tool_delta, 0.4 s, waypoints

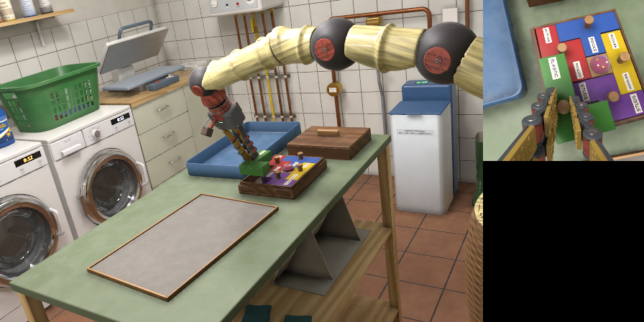R -63 507 1413, 31 90 30, 71 -1 -70, 16. Camera 629, -6 35 93, 98 17 0

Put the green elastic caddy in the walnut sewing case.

R498500506500500500484
